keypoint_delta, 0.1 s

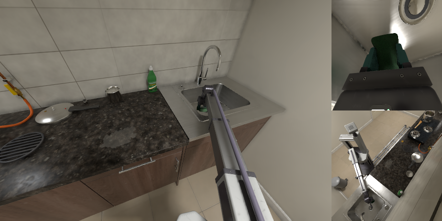R 308 601 761, -1 99 15, 100 0 4, 44. Base. Camera 1442, 0 64 76, 100 0 0

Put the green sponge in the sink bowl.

R500528500505500500496500500 B500500500
